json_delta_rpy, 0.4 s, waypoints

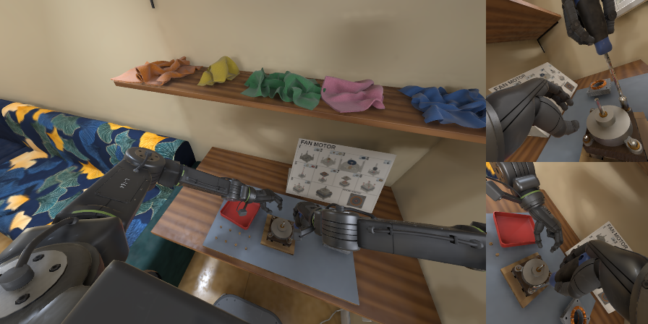R 406 -69 244, -2 0 -100, 93 36 -2, 22, tips 12 21 105, 20 54 105, 6 56 105, -8 36 47, -18 35 43. L 478 13 151, -1 -52 -86, -53 73 -43, 26, tips 12 -20 104, 20 -59 106, 5 -58 105, -8 -34 55, -18 -33 50. Base. Camera 130 27 754, 66 23 -71, 33 -94 0

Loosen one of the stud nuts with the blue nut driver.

{"right": {"position": {"x": -3.1, "y": 0.8, "z": -2.0}, "rotation": {"roll": 0.2, "pitch": 0.5, "yaw": 48.9}, "grip": 0.08, "thumb": {"thumb_x": 0.5, "thumb_y": 11.6, "thumb_z": -2.8}, "index": {"index_x": -0.5, "index_y": -5.8, "index_z": -1.8}, "middle": {"middle_x": 0.0, "middle_y": -4.0, "middle_z": -1.0}, "ring": {"ring_x": -0.5, "ring_y": -0.5, "ring_z": 0.4}, "little": {"little_x": 0.3, "little_y": 0.0, "little_z": 0.1}}, "left": {"position": {"x": 0.2, "y": -0.4, "z": -0.2}, "thumb": {"thumb_x": 0.1, "thumb_y": 0.1, "thumb_z": 0.0}, "index": {"index_x": 0.1, "index_y": -0.2, "index_z": -0.8}, "middle": {"middle_x": 0.0, "middle_y": -0.2, "middle_z": -0.2}, "ring": {"ring_x": 0.0, "ring_y": 0.0, "ring_z": 0.1}, "little": {"little_x": 0.5, "little_y": 0.3, "little_z": -0.8}}, "base": {"forward": 0.0, "left": 0.1, "turn_left": 0.0}}
